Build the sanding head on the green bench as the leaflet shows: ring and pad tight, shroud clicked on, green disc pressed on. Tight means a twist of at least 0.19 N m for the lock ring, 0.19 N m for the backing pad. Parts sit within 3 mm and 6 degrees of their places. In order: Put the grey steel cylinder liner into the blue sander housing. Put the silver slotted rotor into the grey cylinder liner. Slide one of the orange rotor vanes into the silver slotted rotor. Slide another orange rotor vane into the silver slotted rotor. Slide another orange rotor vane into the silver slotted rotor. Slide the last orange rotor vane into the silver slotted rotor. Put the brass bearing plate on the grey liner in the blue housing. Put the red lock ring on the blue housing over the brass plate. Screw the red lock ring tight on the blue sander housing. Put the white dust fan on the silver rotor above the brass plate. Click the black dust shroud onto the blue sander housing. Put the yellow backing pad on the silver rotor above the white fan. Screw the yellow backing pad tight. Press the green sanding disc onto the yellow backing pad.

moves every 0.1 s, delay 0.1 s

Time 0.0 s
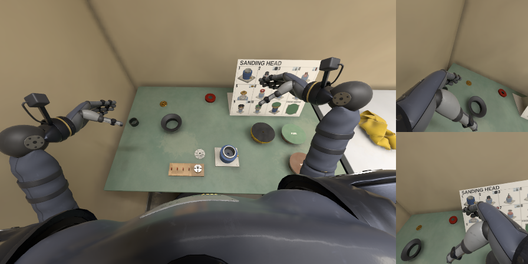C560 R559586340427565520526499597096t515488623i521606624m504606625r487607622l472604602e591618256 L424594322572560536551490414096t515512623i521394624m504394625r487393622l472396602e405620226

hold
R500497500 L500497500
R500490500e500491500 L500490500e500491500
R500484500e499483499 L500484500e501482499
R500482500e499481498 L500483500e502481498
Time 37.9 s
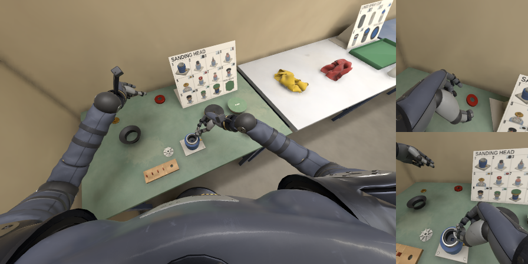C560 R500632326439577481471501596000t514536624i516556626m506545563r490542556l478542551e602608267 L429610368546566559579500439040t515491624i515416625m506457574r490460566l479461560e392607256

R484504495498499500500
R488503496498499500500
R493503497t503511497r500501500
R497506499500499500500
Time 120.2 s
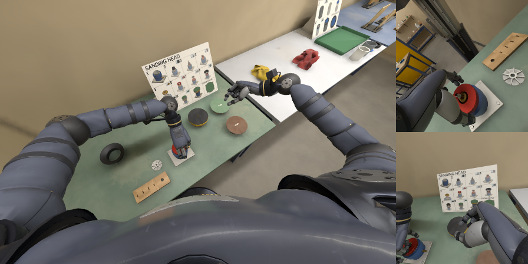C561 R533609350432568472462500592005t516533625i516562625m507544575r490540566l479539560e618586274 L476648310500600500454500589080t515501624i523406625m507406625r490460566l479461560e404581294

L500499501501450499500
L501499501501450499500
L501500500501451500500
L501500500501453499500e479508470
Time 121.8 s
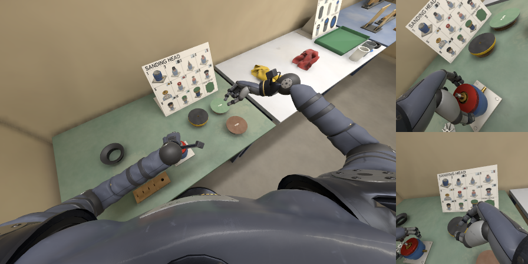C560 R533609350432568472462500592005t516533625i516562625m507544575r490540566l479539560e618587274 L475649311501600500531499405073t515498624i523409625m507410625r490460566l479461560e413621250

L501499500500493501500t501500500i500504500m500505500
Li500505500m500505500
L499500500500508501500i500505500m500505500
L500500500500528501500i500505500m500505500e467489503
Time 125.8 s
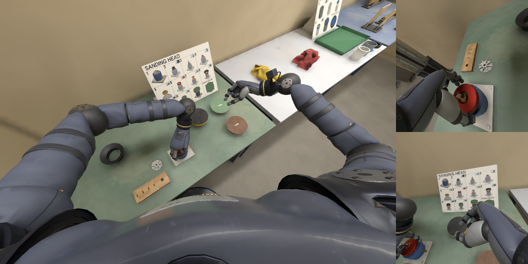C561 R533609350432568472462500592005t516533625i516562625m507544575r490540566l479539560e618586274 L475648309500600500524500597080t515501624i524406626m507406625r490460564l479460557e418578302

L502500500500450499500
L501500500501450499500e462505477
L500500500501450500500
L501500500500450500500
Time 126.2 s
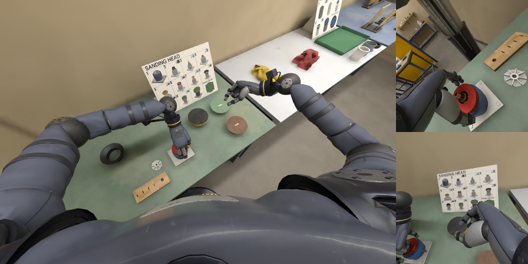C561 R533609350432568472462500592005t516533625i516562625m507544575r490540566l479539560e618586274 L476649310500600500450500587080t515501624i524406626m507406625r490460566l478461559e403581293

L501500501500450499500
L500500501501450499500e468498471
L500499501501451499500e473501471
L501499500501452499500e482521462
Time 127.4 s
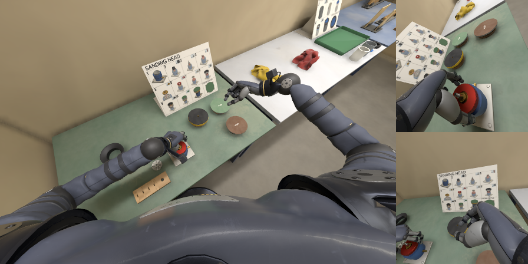C561 R533609350432568472462500592005t516533625i516562625m507544575r490540566l479539560e618586274 L475649311500600499466500406080t515501624i524406626m507405625r490460566l478460559e396612250

L499499499501450501500t500494500i500504500m500505500
L500499499500451501500i500504500e559522496
L501499499500466501500t500498500i500504500m500505500
L501499500500486502500t501500500i500504500m500505500
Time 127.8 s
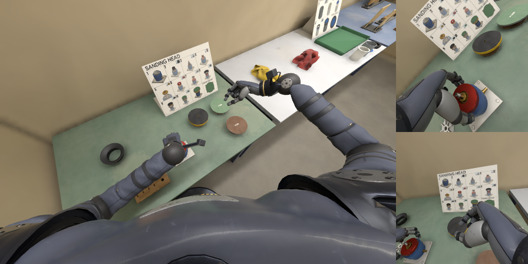C560 R533609350432568472462500592005t516533625i516562625m507544575r490540566l479539560e618587274 L475649311501600500539499408073t515497624i524409626m507409625r490460566l478460559e419624245

Lt500501500i500504500m500505500
L499500500500502501500i500504500m500505500
L500500500500518500500i500504500m500505500
L501500501500537500500i500504500m500505500e456486503
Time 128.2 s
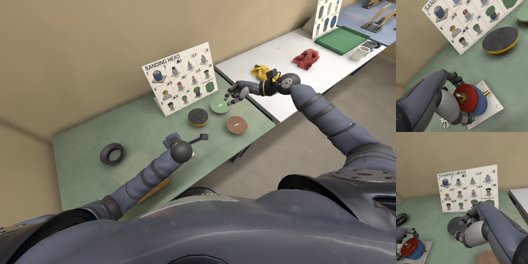C561 R533609350432568472462500592005t516533625i516562625m507544575r490540566l479539560e618586274 L475649311500600500549500413068t515498624i524414626m507415625r490460566l478460559e424625245

L501499501500548500500i500505500m500500499
L501499500500551499500i500505500m500499500
L502500499500551499500t500495501i500501500m500502500e447467513
L502500498500551499500t500486500i499505499m500507499r500500498l500500499
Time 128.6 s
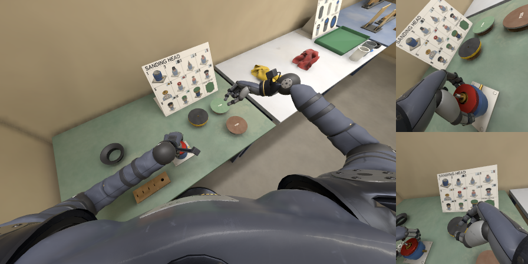C561 R533609350432568472462500592005t516533625i516562625m507544575r490540566l479539560e618586274 L475649311499600500487500401067t515499624i524418626m506417625r490460566l478460559e403617248

L502500498500551499500t501478499i499509499m500511498r500500497l501500497
L501499498500551499500t501476499i499512499m500512498
L501499498499550499500i500512499m500512498r500500497
L501499499499548499500i499513499m500513498r500500497l500500498
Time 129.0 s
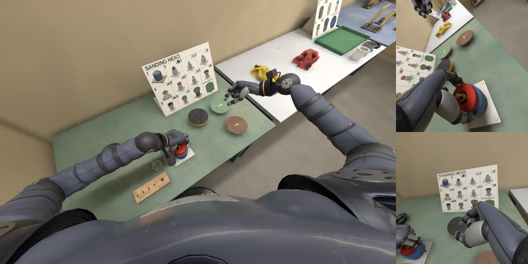C561 R533610350432568472462500592005t516533625i516562625m507544575r490540566l479539560e618587274 L476649311499600501422500438063t515495624i523417625m506418625r490460563l479460557e387601258

L501499499500548499500l500500498
L500499498500549499500i499513499r500500497l500499498
L500500498499549500500
L500500498499550500500t501477498r500499497l500499498
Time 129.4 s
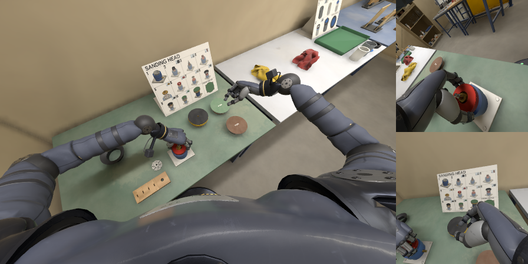C561 R533610350432568472462500592005t516533625i516562625m507544575r490540566l479539560e618587274 L476649310500600501400500505063t515495625i523417625m506418626r490460560l479460555e386590272

L499499498499551500500
L499500498500551500500
L499500499500551500500r500499498l500499498
L499499499500550500500
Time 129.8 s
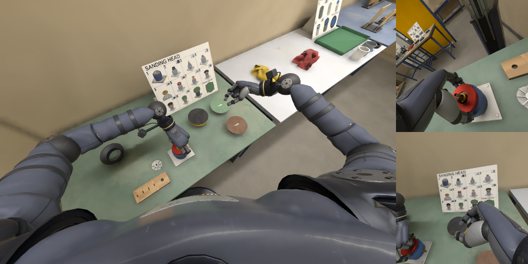C561 R533610350432568472462500592005t516533625i516562625m507544575r490540566l479539560e618586274 L476649310500600501432500573063t515495624i524418625m506418626r490459558l478459553e399589286

L498499499500550501500
L498500500500550501500i499512499r499498499
L499499500500550501500e531486521
L499499500500550500500t502477499i499511499m500511498e528477522
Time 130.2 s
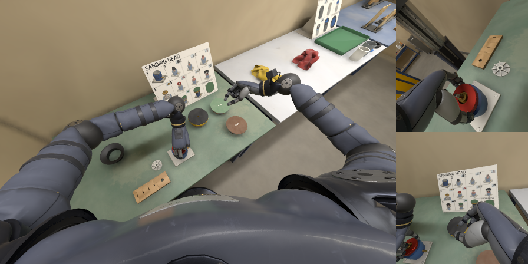C561 R533610350432568472462500592005t516533625i516562625m507544575r490540566l479539560e618586274 L475649309500600500501500600063t515496624i524418625m506418626r490458556l478458551e414586296

L499500501500550500500t501489500i500505500m500506499r500501500e526475520
L499499501500550500500t499500500i500499500m500499500e524473518
L499499501500537500500t499502500i500499500m500499500
L499500501500516500500t499503500i500498500m500497500
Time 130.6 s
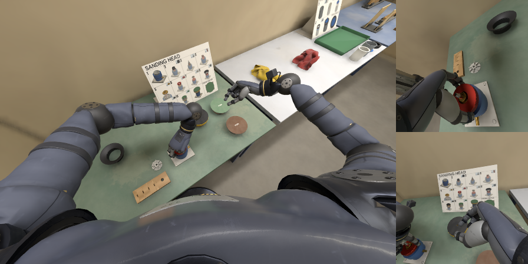C560 R533609350432568472462500592005t516533625i516562625m507544575r490540566l479539560e618586274 L475649310500600500570500571065t515496624i524417626m506417626r490458556l478458551e425575305

Lt500504500i500497500m500497500
L500500500500500500500t500507500i500489500m500488500r500500502l501501502
Lt500503500i500491500m500490500r500501506l500501503
Lt500499500l501502506
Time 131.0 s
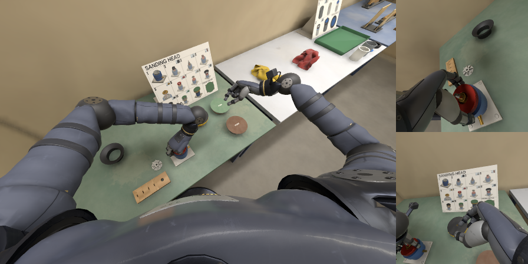C561 R533609350432568472462500592005t516533625i516562625m507544575r490540566l479539560e618586274 L475649310500600500580500560075t515502624i524411626m506412626r490458556l478458551e427573306

L501500499500486500500
L501500499501465500500m500500499r500500502l500500503e486506494
L500500499500452500500r500500502l500500502
L500500499500448500500r500500502
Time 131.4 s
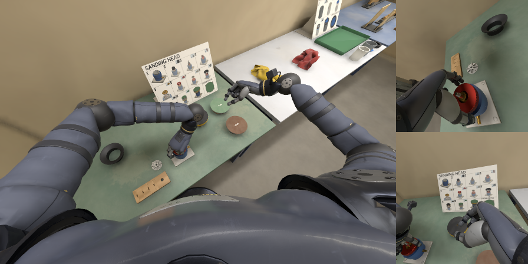C560 R533609350432568472462500592005t516533625i516562625m507544575r490540566l479539560e618586274 L475649310500600500562500578080t515501624i524406626m506405626r490459562l479460557e424575305

L500500500500448500500r500500502l501501502e470510486
L501500500500448499500r500500502l500500501
L502500500500448499500l500500501
L501500500500448499500e461506476
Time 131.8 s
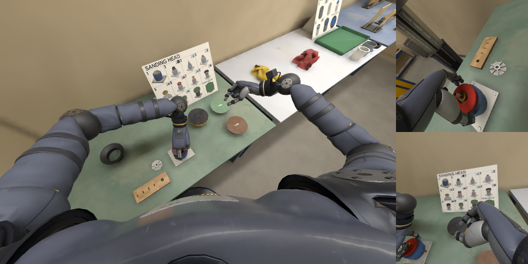C561 R533610350432568472462500592005t516533625i516562625m507544575r490540566l479539560e618586274 L476649310500600500488500599080t515501624i524406626m506405625r490459565l479461559e412580298

L500500500501448499500
L500500500501448499500r500501501
L501500501500448499500e464501470
L501500501500448499500
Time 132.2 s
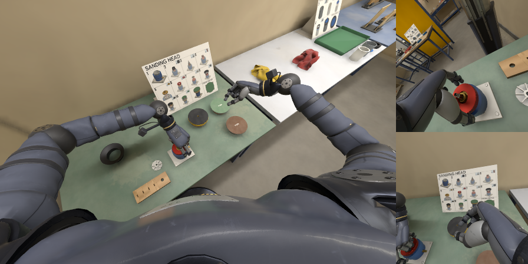C561 R533610350432568472462500592005t516533625i516562625m507544575r490540566l479539560e618587274 L476649310499600500421499561080t515501624i524406626m506405625r490459566l478461559e395582287

L501499500501450499500e474504469
L501499500501452499500e483521462
L501499500501452499500e494540453
L500500500501451500500e505548450
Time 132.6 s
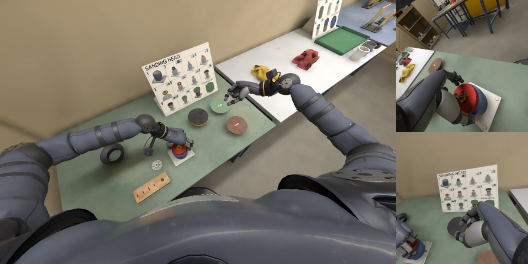C561 R533610350432568472462500592005t516533625i516562625m507544575r490540566l479539560e618587274 L476649311500600499401500490080t515501624i524406626m506405625r490460566l478461559e384586273

L499500501501450501500
L499500501501449501500
L500499502501448500500
L499499502501447501500
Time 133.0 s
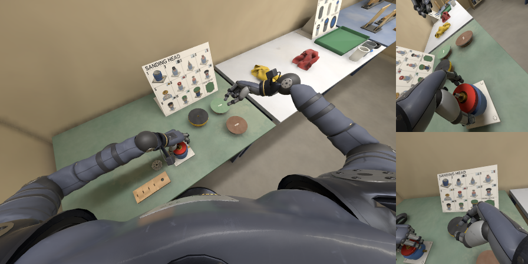C560 R533609350432568472462500592005t516533625i516562625m507544575r490540566l479539560e618587274 L476649311500600499434499425080t515501624i524406626m506405625r490460566l478461559e389604256

L499499501501447501500
L499499500501447501500
L499499499501448502500t500495500i500504500m500505501
L499499499500448502500
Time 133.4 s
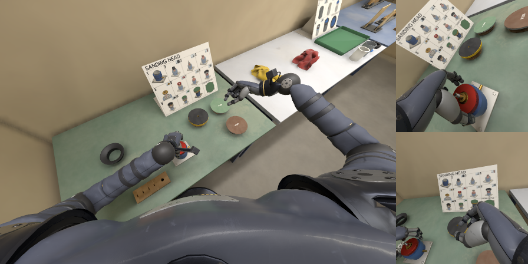C560 R533609350432568472462500592005t516533625i516562625m507544575r490540566l479539560e618586274 L475649311502600499508499400080t515501624i524406626m506405625r490460566l478461559e408620247

L500499498500456501500t500495500i500504500m500505500e554513500
L501499499500476501500t501500500i500504500m500505500
L500499500500492502500i500504500m500505500
Lt501502500i500504500m500505500
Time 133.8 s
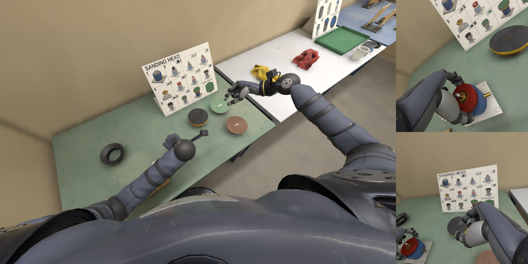C560 R532609350432568472462500592005t516533625i516562625m507544575r490540566l479539560e617586274 L475649311501600500563499422071t514497624i524411626m506411625r490460566l478461559e428626245

L500500500500508500500i500504500m500505500
L501500501500527500500i500504500m500505500
L501500501500542500500i500504500m500501500e450487502
L501500500500548500500i500504500m500499500
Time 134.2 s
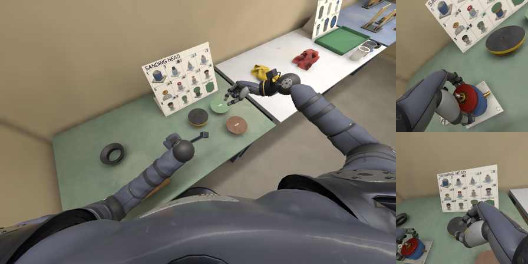C560 R533609350432568472462500592005t516533625i516562625m507544575r490540566l479539560e618586274 L475649311500600500549500413068t515499624i524416626m506417626r490460566l478461559e424625245

L501500499500549499500t500499500i500500499m500501500
L501500499500548499500t500490501i500503500m500505499r500499499
L502499499500548499500t500481500i499508499m500509498r500500497l501500498e451467515
L503499498500549499500t501475499i499512499m500512497
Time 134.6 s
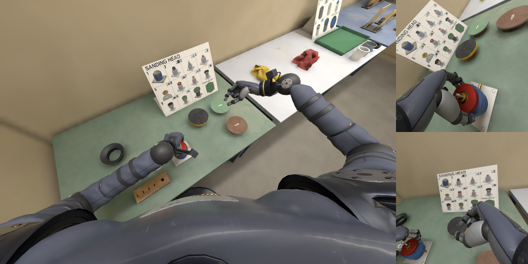C561 R533610350432568472462500592005t516533625i516562625m507544575r490540566l479539560e618587274 L475649311499600500480500402066t516498624i524417625m506418625r490460566l478461559e401616248

L502499498500549499500i499512499r500500497l501500497
L501499498500549499500t502476498i499513499m500513497r500500497
L501499498499548499500r500500497l501500498
L501499498499548499500r500500497l500500498
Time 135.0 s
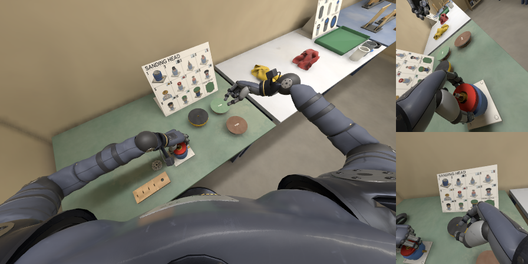C561 R533609350432568472462500592005t516533625i516562625m507544575r490540566l479539560e618586274 L476649311499600501419500441063t515495625i524417625m506418625r490460562l479461556e386600259

L501499498500548499500
L500499498500549499500r500499497l500500498
L500499498499549500500
L500499498499549500500r500499498l500499498
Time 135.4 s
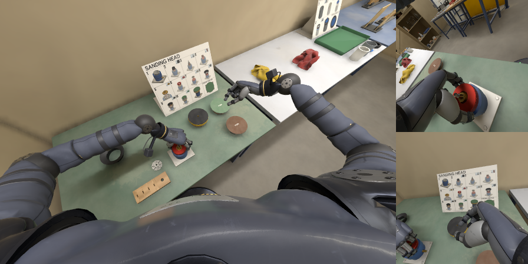C561 R533609350432568472462500592005t516533625i516562625m507544575r490540566l479539560e618586274 L476649310500600501400500509063t515495625i523417625m506418625r490460559l479460554e387590273

L499499498500541500500
L499499498500522500500
Lt496477499m501512498r500499499l500499499
hold
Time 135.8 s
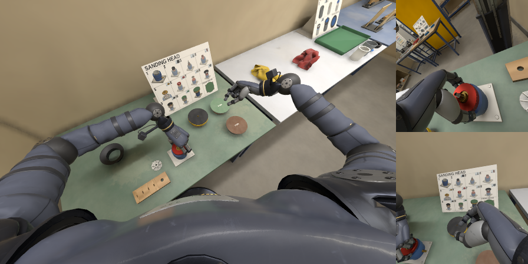C561 R532610350432568472462500592005t516533625i516562625m507544575r490540566l479539560e617586273 L476649310500600500420500560063t519495625i523417625m505419625r490459558l478459552e395589282

Lt494477498l500499499
L499499499500505500500t494475498i500514499r499499499
L499499498500516500500
L499499498500521500500
